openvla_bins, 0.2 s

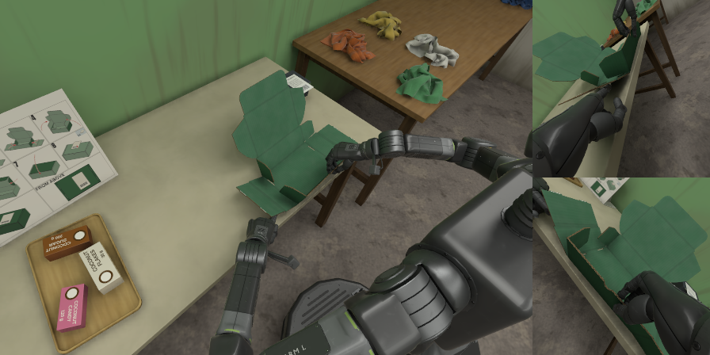R 231 -25 1071, -20 55 81, -90 -44 8, 0, tips 17 42 124, 21 56 126, 2 50 124, -12 45 120, -27 50 109. L -3 191 964, -4 44 90, -24 87 -44, 0, tips 38 -83 86, 27 -147 93, 5 -41 64, -10 -38 58, -21 -38 55. Base. Camera 1644, 10 -60 -79

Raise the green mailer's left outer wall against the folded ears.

128 128 128 128 128 128 0 128 128 128 128 128 128 128 128 128 128 128 128 128 128 128 128 114 133 136 142 142 0 128 128 128 128 127 127 128 128 128 128 128 128 128 128 128 128 128 128
